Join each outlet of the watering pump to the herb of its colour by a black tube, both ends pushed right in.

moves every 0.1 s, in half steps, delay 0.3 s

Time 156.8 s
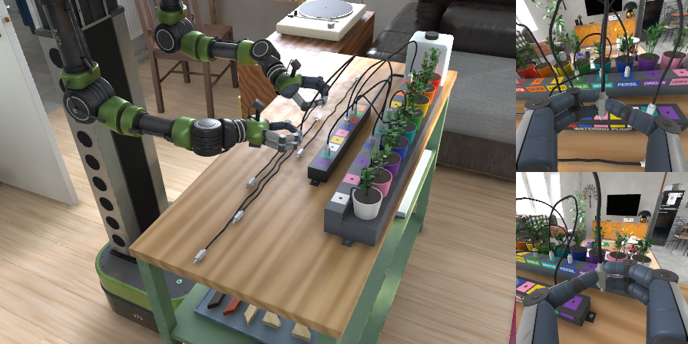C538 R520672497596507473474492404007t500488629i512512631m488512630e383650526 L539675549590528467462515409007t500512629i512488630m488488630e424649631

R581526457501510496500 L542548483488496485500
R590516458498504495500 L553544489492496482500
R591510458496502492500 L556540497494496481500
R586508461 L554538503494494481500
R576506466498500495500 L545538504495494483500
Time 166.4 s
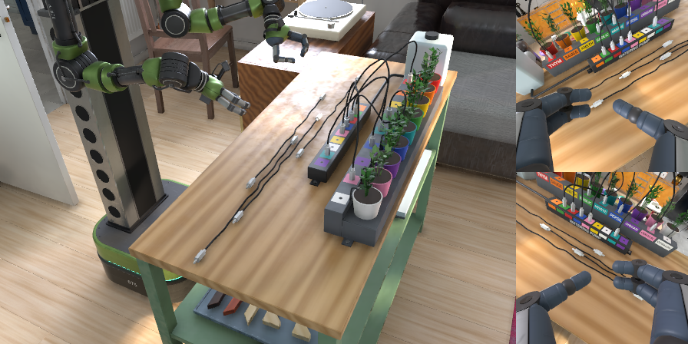C538 R484674546583553482503465406027t500478629i512521631m488521630e360650573 L526675624560553440420534451027t500522629i512479631m488478630e422650667

hold
hold
hold
hold
hold
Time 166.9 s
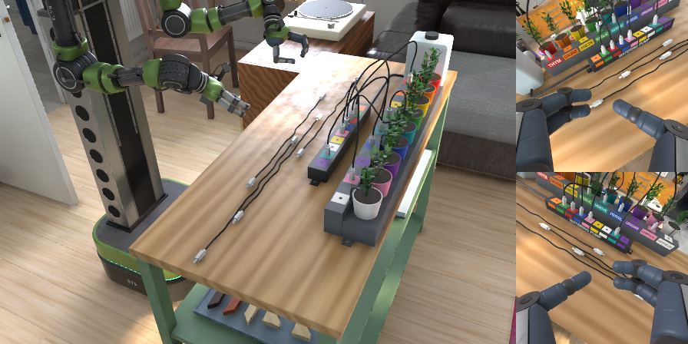C538 R484675544583554483503466406027t500478629i512521631m488521630e361650573 L527675623560554440420534451027t500522629i512479631m488478630e422650666

hold
R504504501495494502500 L503508497507504498500
R509508503485488505500 L510520497516508497500
R521518506472476513500 L519540494531518496500
R532526505462466518500 L531558490543524494500
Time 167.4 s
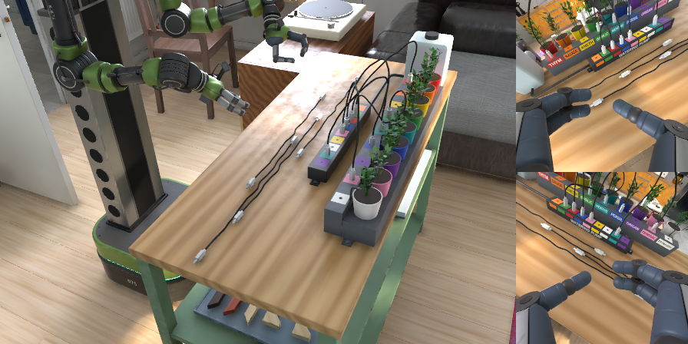C538 R484675544583554483503465406027t500478629i512521631m488521630e361650573 L527675623560554440420535451027t500522629i512479631m488478630e422650667

R539530503453456524500 L539566486553532494500
R540532502449452529500 L544566484560534492500
R540526502448450532500 L543560486564538493500
R538522501448450532500 L543550486565540491500
R535514502451450536500 L541540485566540494500
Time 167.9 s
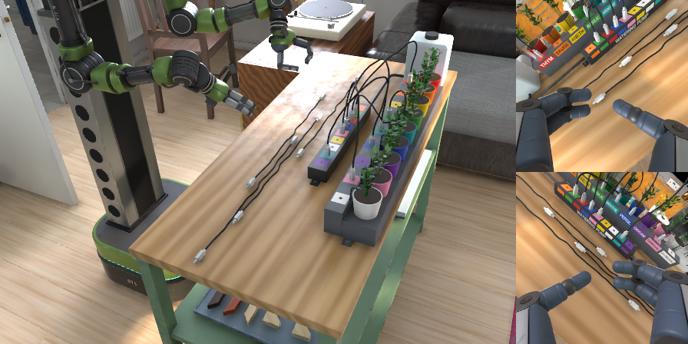C538 R490679545580558486524447419027t500478629i512521631m488521630e371650568 L532685622553566447416546473027t500522629i512479631m488478630e433649665

R532508501453452536500 L542530483566540494500
R528500499457454538500 L542520483563540495500
R524494498460460535500 L538516482560536498500
R518492498471470528500 L531522486547528504500
R511492500480480520500 L519532490536520511500
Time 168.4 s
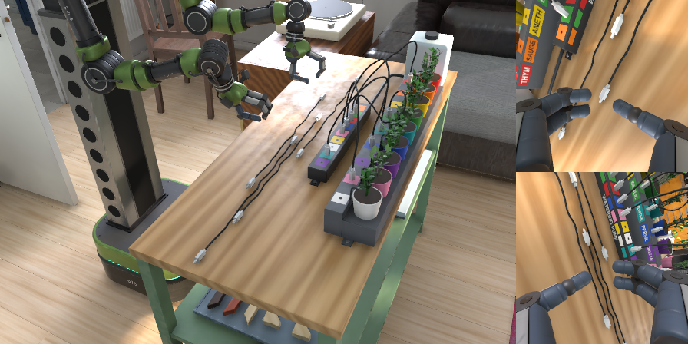C538 R497684546570571490560434454027t500478629i512521631m488521630e388648565 L541695619545583466417552518027t500522629i512479631m488478630e449646658

L508536494523510513500
L501532498513504511500
hold
L497510501503500503500
hold
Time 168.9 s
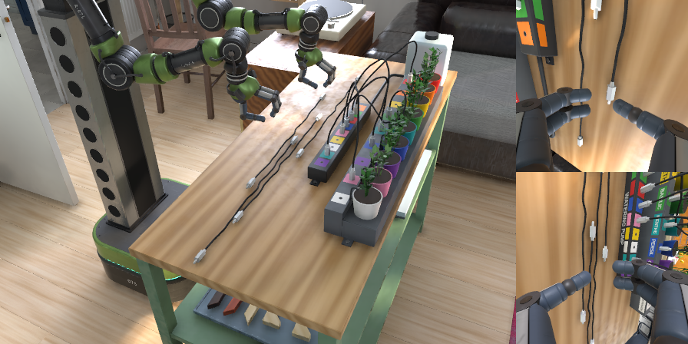C538 R500683545559580488576440477027t500478629i512521631m488521630e397646564 L546701617535592485419538545027t500522629i512479631m488478630e460640651

hold
hold
hold
L500510500506500513500
L502520501510500527500
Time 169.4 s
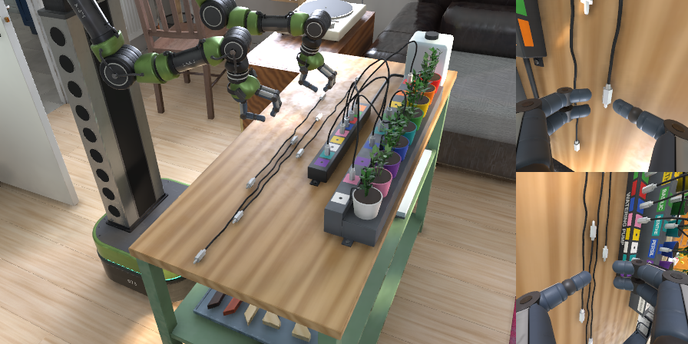C538 R500683545559580488577440478027t500478629i512521631m488521630e397646564 L546703618534593486419536546027t500522629i512479631m488478630e461640650

L504528499513500534500
L504530499514500537500
L503526499514500533500
L500518500511500527500t500496500i500504500m500504500
L496510501508500520500t500495500i500505500
L495504502506500513500t500495500i500505500m500505500
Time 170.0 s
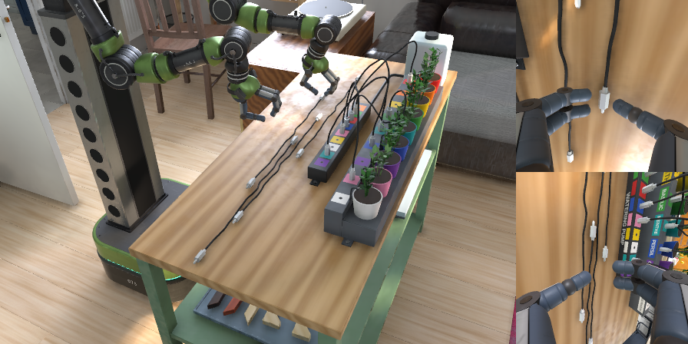C538 R500683545559580488577440477027t500478629i512521631m488521630e397646564 L546709617514599493414516548027t500522629i512479631m488478630e475630644

Lt500495500i500505500m500505500
Lt500495500i500505500m500505500
L496498501t500495500i500505500m500505500
Lt500495500i500505500m500505500
Lt500499500i500501500m500500501
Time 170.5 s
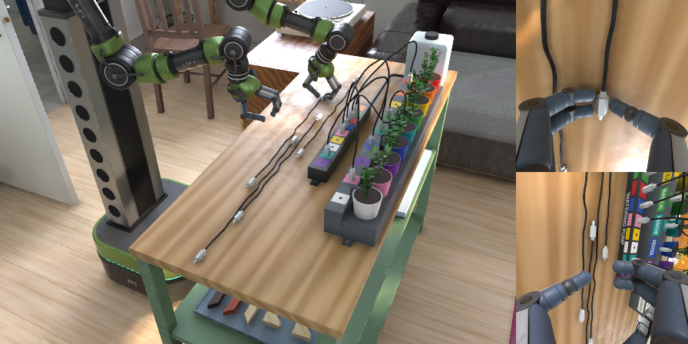C538 R500683546559580488577440478027t500478629i512521631m488521630e397646564 L546710618505600497412506548012t500515629i512486631m488485630e484621641

Lt500497498i500502498m500502499
Lm500502498
Lt500496498i500504498m500503498
hold
hold
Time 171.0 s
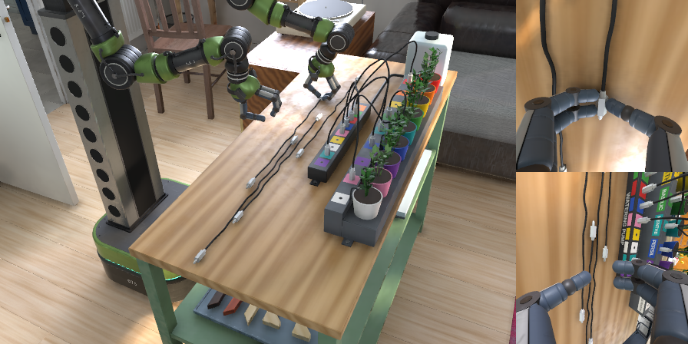C538 R500683545559580488577440478027t500478629i512521631m488521630e397646564 L546710618505600497412506548008t500513629i512487631m488487630e484621641

L501498498498500493500m500503499
R498500499 L504496495495500485500t500496498
L503488497490500475500
L497476501484500467500t500495497i500505498m500504498
R498506499501500503500 L490464516482498462500
R498512499501500504500 L485452535483496460500t500494497m500505498
R500524500501500509500 L481448559486492461500t500494497i500506497
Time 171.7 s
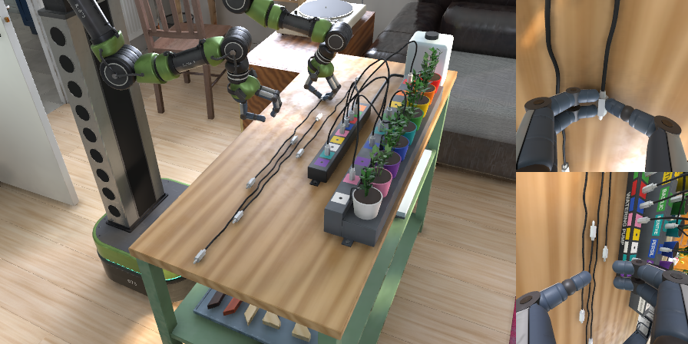C538 R500683545559580488577440477027t500478629i512521631m488521630e397646564 L547710617513599494413514548008t500512629i512488631m488487630e476629644

R500534500502500511500 L479446582488490464500
R500542500503500514500 L475446593490488469500t500493496i500507496m500506497
R500544500503500514500 L470444600490488469500
R497544501503500516500 L466450600488488468500t500492495i500508495m500507496
R497542501503500516500 L465460602485488465500
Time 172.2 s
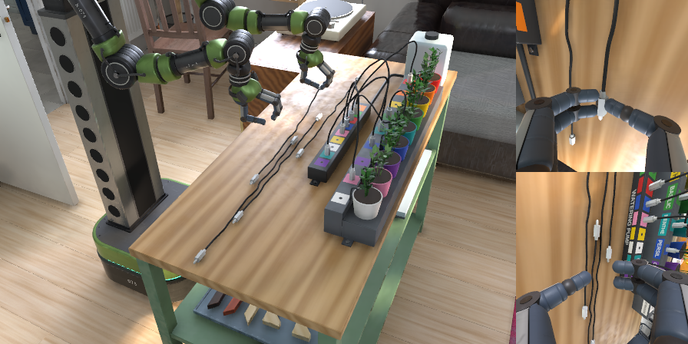C538 R500687545555583489579444477027t500478629i512521631m488521630e400645563 L545701626538591486419541542007t500512629i512488631m488488631e454644656

R497540501503500516500 L464476606479490458500
R498540499504500518500 L465486611473490452500
R500538500504500518500 L461486609471488445500
R500534500504500518500 L458478604472486441500
R498526499503500514500 L461472586480486448500t500493497
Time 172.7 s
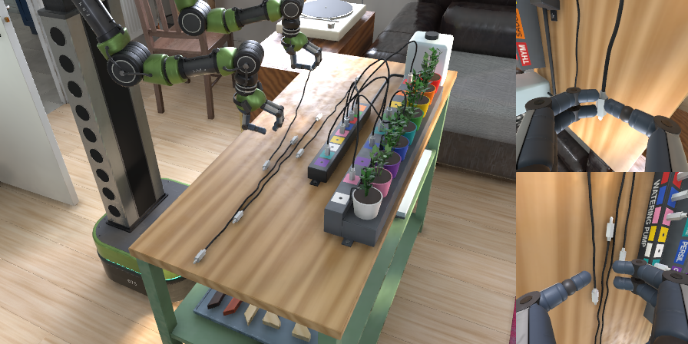C538 R500696546546588491585453476027t500478629i512521631m488521630e405643562 L539693646560578480428563530006t500511628i512488631m488488631e431650665

R496518499502500511500 L466472564487488459500
R496510499 L478478539
R498506499 L489488519497494486500
L495494507
hold
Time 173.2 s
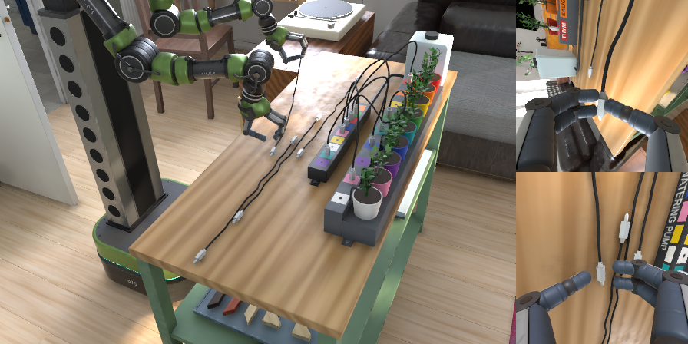C538 R500702545537593493589463475027t500478629i512521631m488521630e411640561 L533688664583550476452586514006t500511628i512488631m488488631e408650665

hold
hold
R504510499502498513500
R510520497505496527500
R515526495506494536500
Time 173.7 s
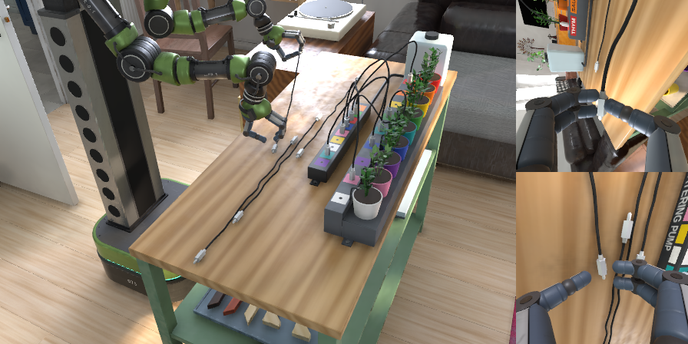C538 R500703545535593493590464475027t500478629i512521631m488521630e411640561 L532687665586547477455588512006t500511628i512488631m488488631e407649665

R512528496507494539500
R508526496507496534500
R503518499505498527500t500504500i500496500m500496501
R497510501503498520500t500505500i500495500
R496504501t500505500i500495500m500495500
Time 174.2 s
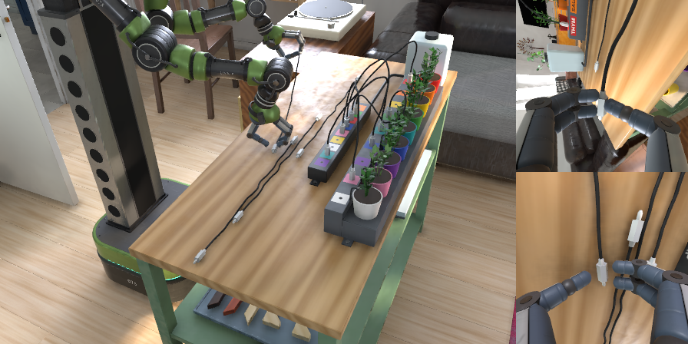C538 R502708545516599497596484477027t500478629i512521631m488521630e428628558 L532688665585547477455588512006t500511628i512488631m488488631e407649665

R496502501502500507500t500505500i500495500m500495500
R496500501t500505500i500495500m500495500
Rt500505500i500495500m500495500 Lt500494497m500508495
Rt500505500i500495500m500495500
Rt500501500i500499500m500499500
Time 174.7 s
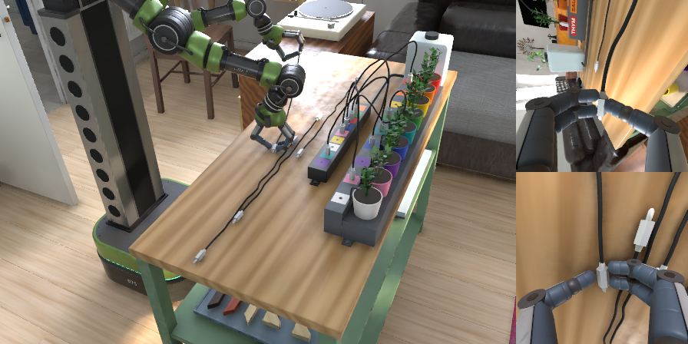C538 R502710545506600499597494477011t500486629i512514631m488514631e438618556 L532687665585547477455588512006t500511628i512488631m488488631e406649665

Rt500503498i500498498m500498498
Rt500503497i500497498
Rt500504497i500496498m500496498
Rt500504498i500495498
Rt500505498
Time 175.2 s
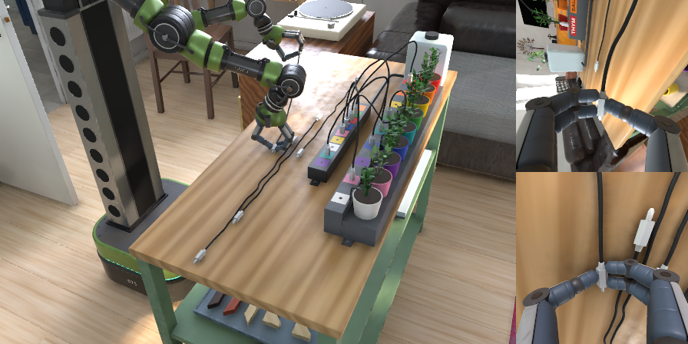C538 R502710545506600499597494477008t500488629i512513631m488513630e438618556 L532687665585547477455588512006t500511628i512488631m488488630e406649665

R498498499m500496498
R501498498499500496500t500506497i500494497m500495498
R505496498498500489500 L498500499
R505490498495500479500
R503480499494500470500t500507496i500493496m500494497 L499498497
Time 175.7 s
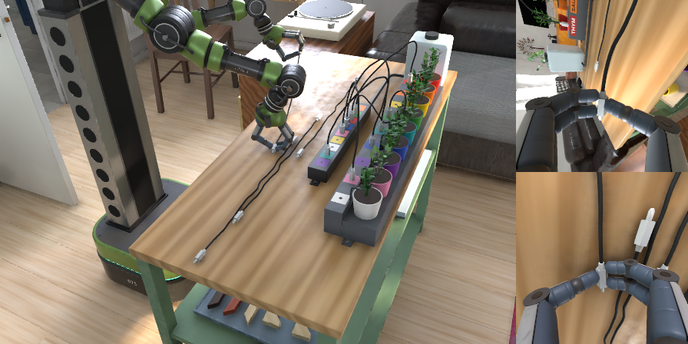C538 R502710545506600499597494477007t500488629i512512631m488512631e438618556 L532687665585547477455588512006t500511628i512488631m488488630e406649665

R495470502495506462500 L500496489495498502500
R488462504496512458500 L501494479487498506500
R486460510501524456500t500508496i500492495m500493496 L505490457476494513500
R487462512506534453500 L506486436465494519500t500494498i500509495
R488462517515542452500 L506480419457494525500
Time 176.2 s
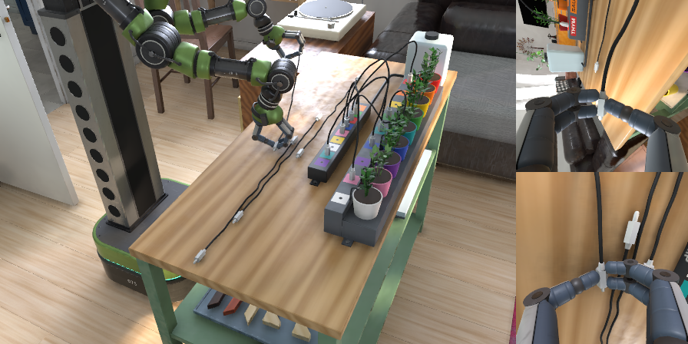C538 R503707545525597495593474475007t500489628i512512631m488512631e422633559 L532687664585547477454588510006t500511628i512488631m488488630e407649665

R487458519519548452500 L503476408453494530500
R482448521525550454500 L495472402454496534500
R474436525528552457500 L489470400457500538500
R465426526532552458500 L481466400458504540500
R458418528536550460500 L476464402462506542500
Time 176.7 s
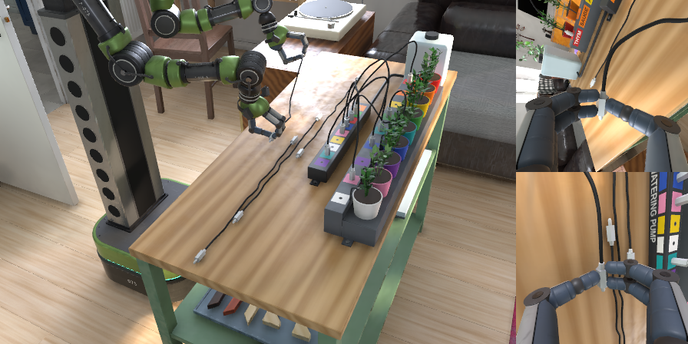C538 R501699548552585492571452449006t500489628i512512631m488512631e400644562 L534684649578553467440579485007t500512629i512488631m488488630e414650666

R454412528537548462500 L471462404466508541500
R451410529538544465500 L468462412471510540500
R457422525533536474500 L468468429478510532500
R465440519526526480500t500507497i500491495 L473474450485510524500
R478462513 L483486471490506516500
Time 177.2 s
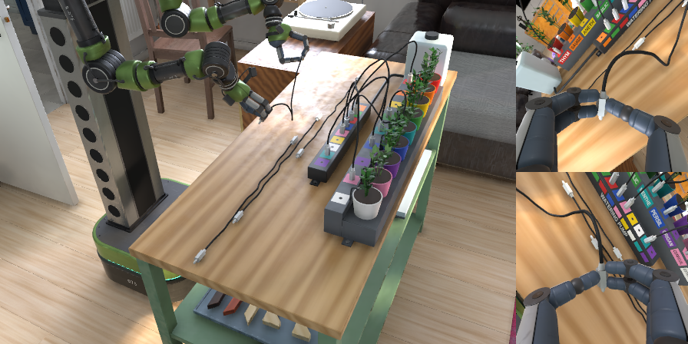C538 R494683553570571489535453419006t500489628i512512631m488512631e380650566 L529678629562562451422554469007t500512629i512488631m488488630e424650666

hold
R495492502503502497500 L496496494
hold
hold
L497498501
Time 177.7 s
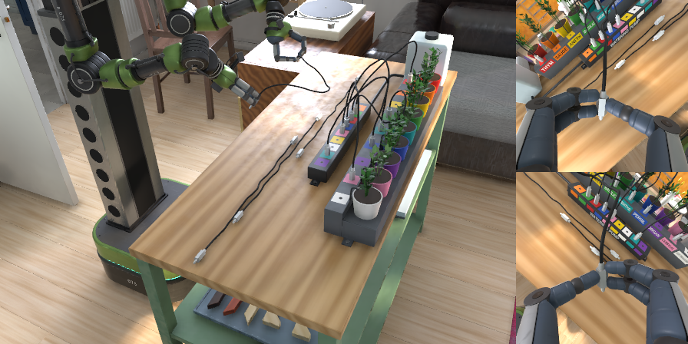C538 R490675556574566489522461411006t500489629i512512631m488512631e372650568 L526675622552564444415542469007t500512630i512488631m488488630e428650666

hold
hold
hold
R499500502
L498500499
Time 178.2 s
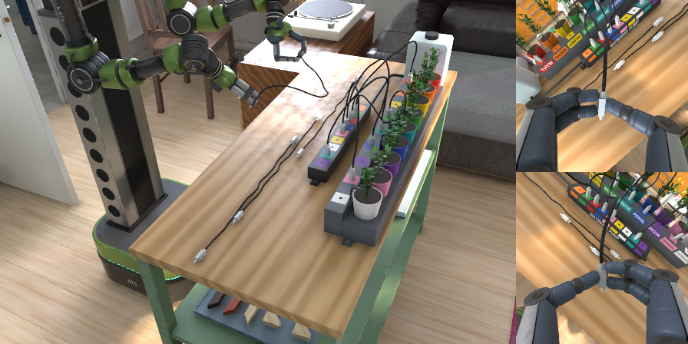C538 R490675556574566489522461410006t500489629i512512631m488512631e371650569 L526675622552564444415542469007t500512630i512488631m488488630e428650666

R497500501
hold
hold
hold
B502497500
B508489500
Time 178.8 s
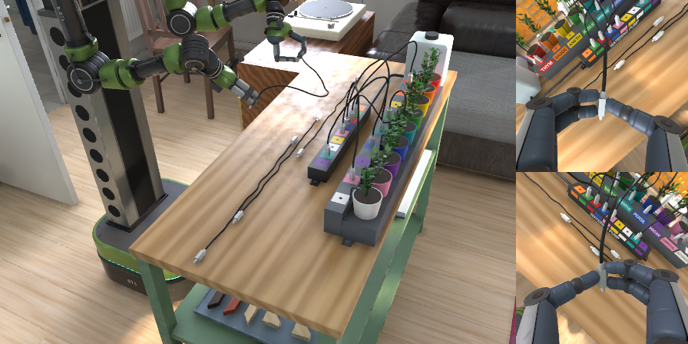C538 R490675556574566489522461410006t500489629i512512631m488512631e371650569 L526675622552564444415542469007t500512630i512488631m488488630e428650666

R499500497 L498498499 B516478500
B525467499
B531458499
Rt500506498i500491494m500492496 B536453498
B537450499
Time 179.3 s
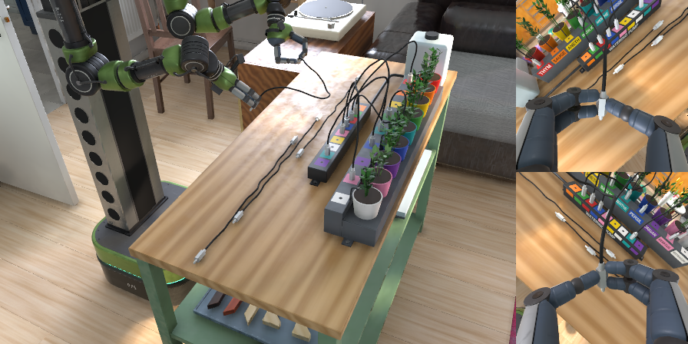C538 R492675543574566489521461411006t500489629i512512631m488512631e373650558 L527675610552564443415542469007t500512630i512488631m488488630e429650656

B537451499
Rt500506497m500494496 B533456499
Rt500504498i500493495m500495497 B528463498
B521472499
B513483500
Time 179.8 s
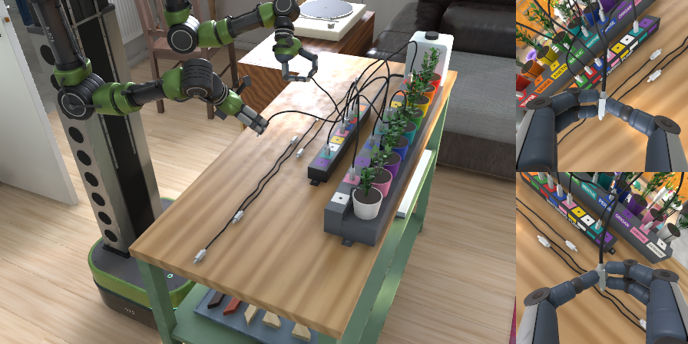C538 R496675513574566489521461410007t500488630i512512631m488512631e377650527 L532675579552564444415542470007t500512630i512488631m488488630e434650624

Rt500505498
hold
hold
hold
hold
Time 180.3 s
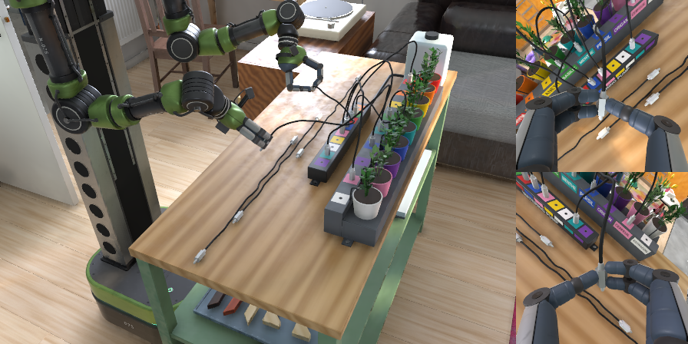C538 R497675504574566489521461410007t500488630i512512631m488512631e378650517 L533675570552564443415542469007t500512630i512488631m488488630e435650614

hold
hold
L497498501
hold
hold
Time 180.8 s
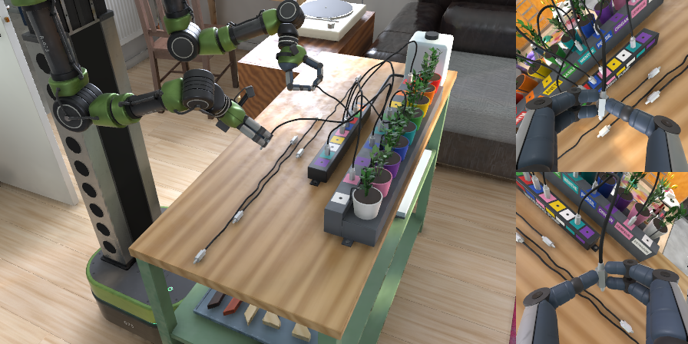C538 R497675503574566489521461410007t500488630i512512631m488512631e379650517 L534675569552564443415542470007t500512630i512488631m488488630e436650614

hold
hold
R498500499503500499500 L499496485494502498500
R499500502503498497500 L501494467489502494500
R499502504508498494500 L503486433478504490500
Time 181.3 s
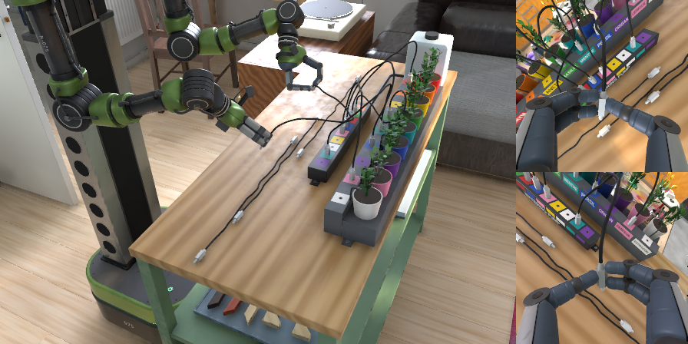C538 R497675503574566489521461410007t500488630i512512631m488512631e378650517 L533675570552564443415542469007t500512630i512488631m488488630e435650614

R500504506512496491500 L503480403467506484500
R502506507515496488500 L500474381457506483500
R502504505516496485500 L498468370451504482500
R503502503517498483500 L494464364445498482500
R502502501519498481500 L492462361442494485500
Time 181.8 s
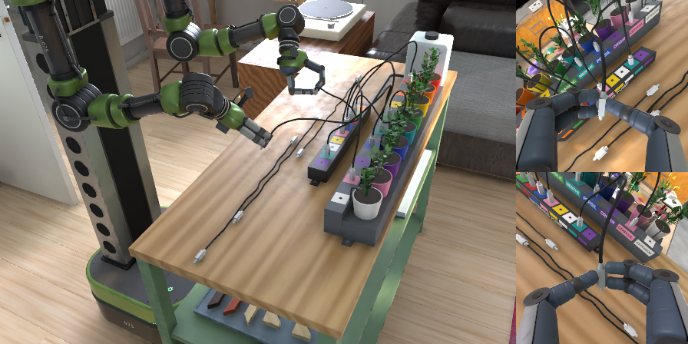C538 R498676505577563495521466408007t500488630i512512631m488512631e378650517 L535672554554548431417543464007t500512630i512488631m488488630e435650614

R501500496523500478500 L487464364436486488500
R500498494526502475500 L485468369436480494500
R500496489527504472500 L484484384438470501500
R500492483528508470500 L485504401443460509500
R499490474526512469500 L485538424453452517500
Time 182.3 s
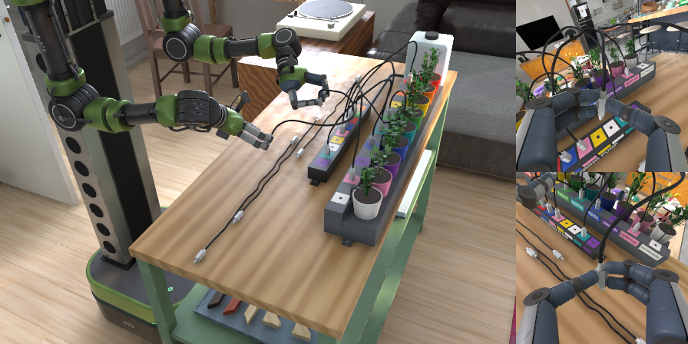C538 R499676505584554503518476405007t500488630i512512631m488512631e375650518 L534665529561517423423534446007t500512630i512488631m488488630e433650613

R499490468526514469500 L485566446466448524500
R503494467521514471500 L496586463479452524500
R513500471518512473500 L514588467488460521500
R531506479511508476500 L546570461495474513500
R545512488506506479500 L574548452496486505500
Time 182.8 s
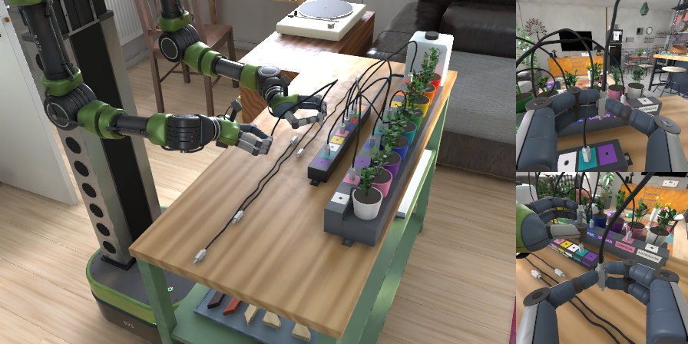C538 R499674500593535505508492401007t500487630i512512631m488512631e372650520 L533671514581502442442507419007t500512630i512488631m488488630e431650613

R553516496502504484500 L594528445496494499500
R553518500501502485500 L601518443496498494500t500491494i500508496m500507497
R546516502500500487500 L593510448
R537514503500500489500t500506496i500494496 L577506457498500495500
R525510502 L556502469497500497500
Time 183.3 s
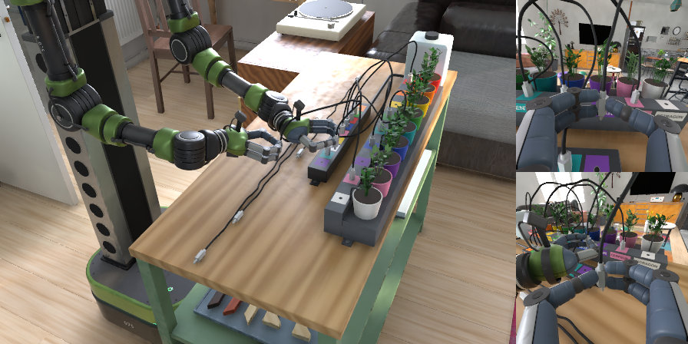C538 R507676497598522502503496400007t500487630i512512631m488512631e377650517 L546681505587504452452501413007t500512629i512488631m488488630e445648600

R516504502499500496500 L538500482
L520498490
hold
hold
hold
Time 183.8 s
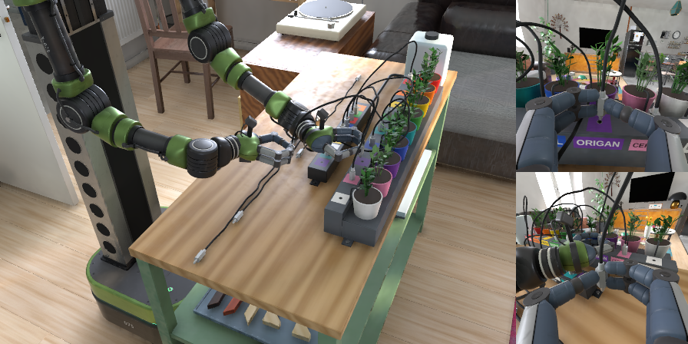C538 R513678497599517502503496400007t500488629i512512631m488512631e382650515 L558682498588501452452501412006t500511628i512488631m488488631e458642590

hold
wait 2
L499504502
L499510502
L499514502
Rt500505498i500493496 L499516502
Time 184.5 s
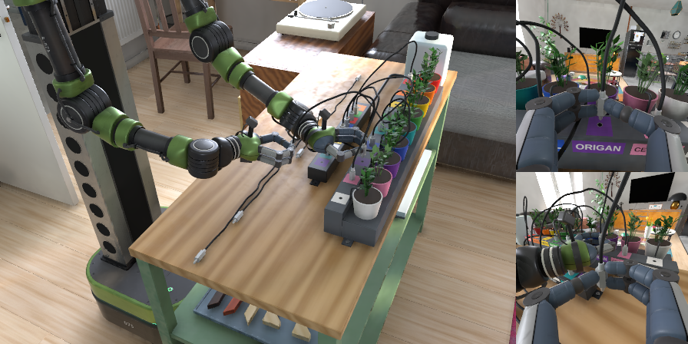C538 R513678497599517502503496400007t500488629i512512631m488512631e382650515 L559682498588501452452501412006t500511628i512488631m488488631e459642590

L497516503
L497516503
L495514502499498497500
L495512502
hold
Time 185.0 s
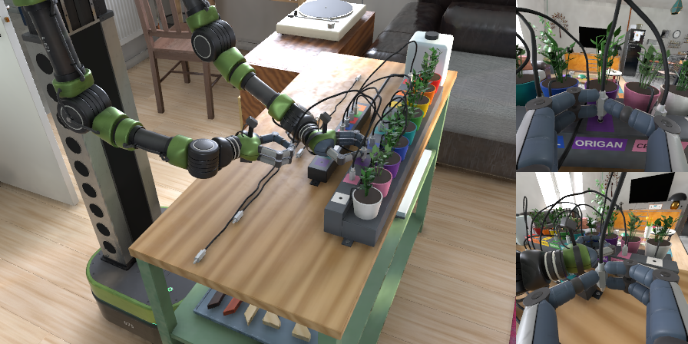C538 R513678497599517502503496400007t500488629i512512631m488512631e382650515 L559685498587501451451501413006t500511628i512488631m488488631e461640588

L494510504498500499500
hold
L496508505
hold
hold
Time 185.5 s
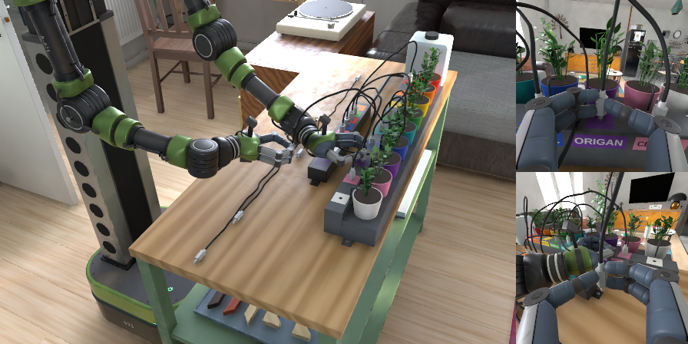C538 R513678497599516502503496400007t500488629i512512631m488512631e383650515 L559686498588500452452502412006t500511628i512488631m488488631e462639587

L495508502502500501500t500487492i500512492m500511493
L495508502504500501500t500481485i500518488m500517489
L495510502506500502500t500481485i500519488
L497512503506500502500m500518488
L496518505
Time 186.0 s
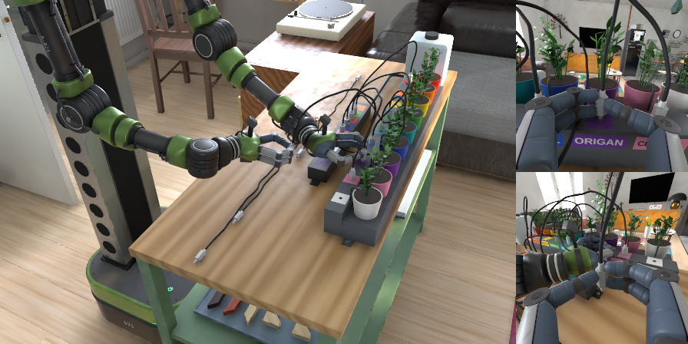C538 R513678497599516502503496400007t500488629i512512631m488512631e383650515 L559686498588501452452503412004t500509626i512488631m488488631e462640587

L494522506
L494528506
L493532508
L493536508
L493538508
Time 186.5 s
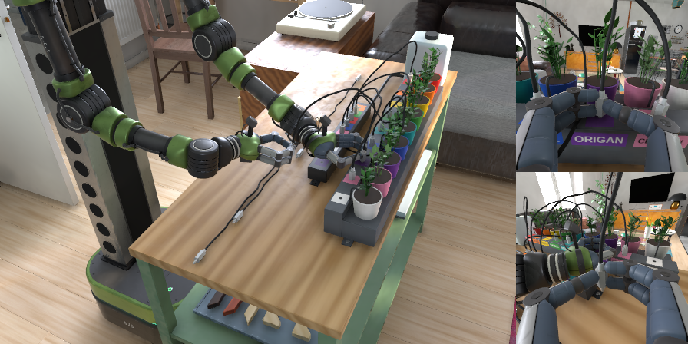C538 R513678497599516502503496400007t500488629i512512631m488512631e383650515 L559687497587502452452504413004t500509626i512488631m488487631e462639587

hold
L493534508
hold
hold
hold
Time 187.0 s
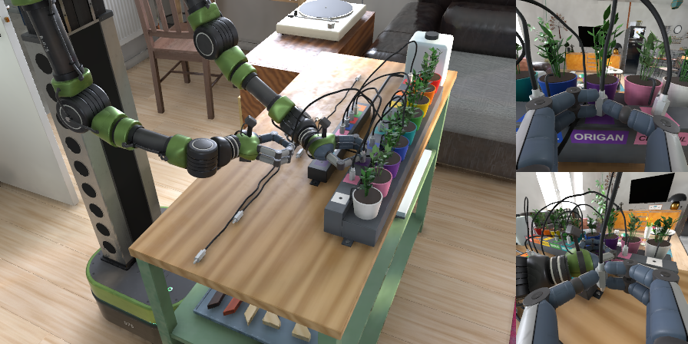C538 R513678498599516502503496400007t500488629i512512631m488512631e383650514 L559688497588502452452506413004t500509626i512488631m488487631e464638585

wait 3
L492534510
L492536510
L492538510
L492540510
hold
L492542512
hold
hold
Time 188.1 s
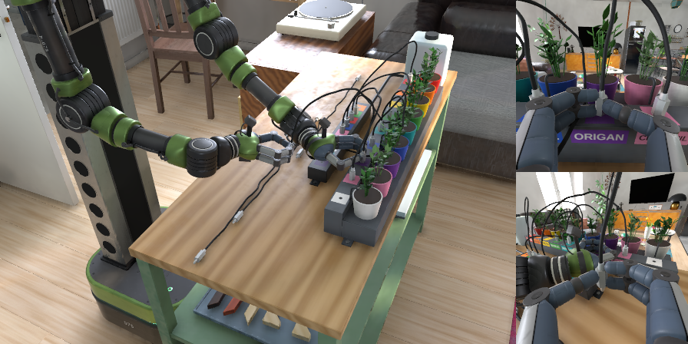C538 R512678498599516502503496400007t500488629i512512631m488512631e383650514 L559688497588502452452506413004t500509626i512488631m488487631e464638585

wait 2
R503502499 L494522504499500504500t500485489i500517489m500516490
R498500499 L497504501500500500500t500494496i500508494m500508495
R498500499500500500500 L498500499t500506502i500498498m500498498
Lt500511504i500494500m500494500
L497500501t500512505i500494500m500494500
L494500504t500510503i500495500m500494501
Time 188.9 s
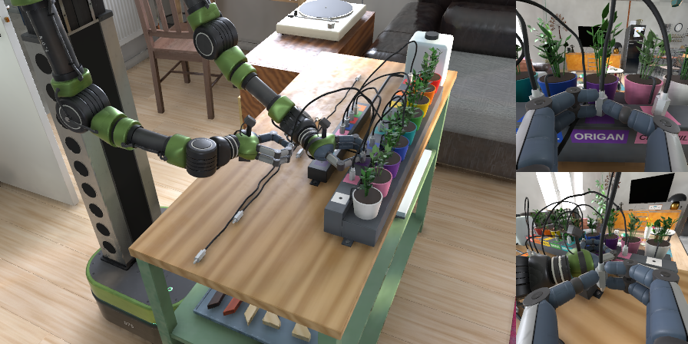C538 R512678498599516502503496400007t500488629i512512631m488512631e382650515 L559688497588502452452508413006t500509625i512487631m488487630e463639586

L486498510t500503501
L476496515497502501500t500499500i500499500m500496501
L458486523499502504500i500501500
L442476532502502505500t500502499i500498500m500495500
L419468543504500508500i500498500
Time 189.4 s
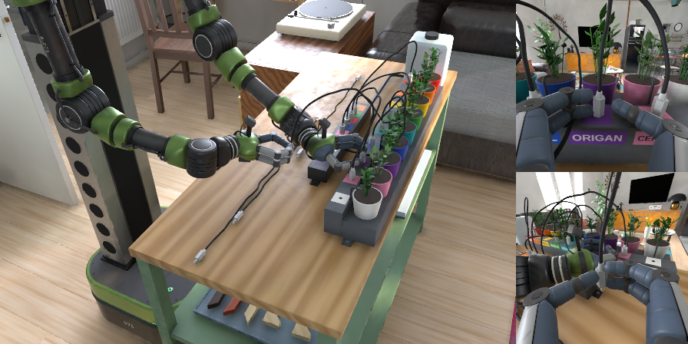C538 R512678497599516502503496400007t500488629i512512631m488512631e382650515 L558688497588502452452507413024t500521630i512480630m488481631e461640588

L404462555504500508500t500502500
R499500502 L395462567504500506500
R503502503 L402458573503502503500m500499500
R514504509501500498500 L439444576503508497500m500502500
R524508515501500496500 L483432577503516491500m500503500
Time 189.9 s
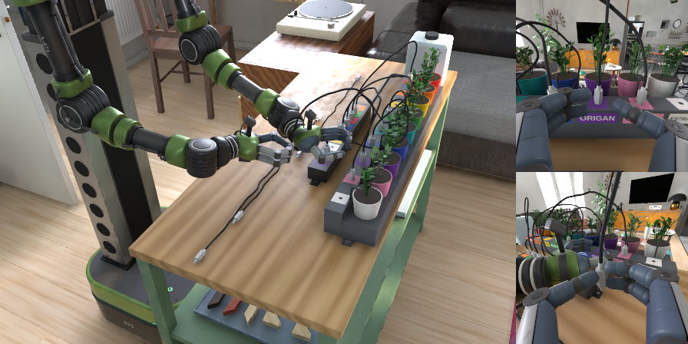C538 R512678497599516503503496400007t500488629i512512631m488512631e381650515 L545684504587507451450507414028t500522629i512479631m488476631e442648602

R535512521499500496500 L528428587509524486500
R542518526500500494500 L553434600517530483500
R543518528 L562450618524532485500
R542518530499498496500 L556468633531530490500
R539516529499500496500 L543488645536526496500
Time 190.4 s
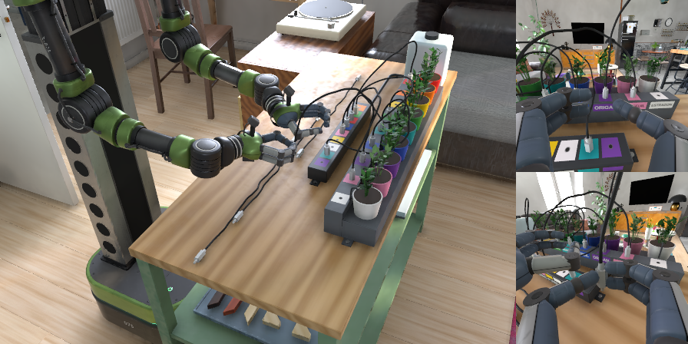C538 R517680500599514502503496400007t500488629i512512631m488512631e385650514 L539671521581506442441514420027t500522630i512478631m488478631e432650613

R535516527 L533500652537520503500
R531514526 L521510654540516508500
R527514525501500498500 L511518653540512512500
R524514523501500498500 L503520652539508516500
R522512521 L495522651536506517500
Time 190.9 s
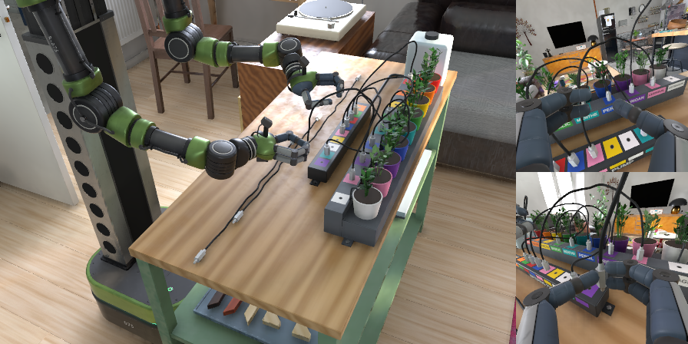C538 R525683506599511503503496400007t500488629i512512631m488512631e392649512 L547668548570519431429531437027t500522630i512478631m488478631e436650614

R522512521499500497500 L486522646535502521500
R520514520 L480520639532502522500
R522520516499500496500 L478516615527500520500
R521526512500500494500 L481512589520500516500
R519528507499500491500 L487506553
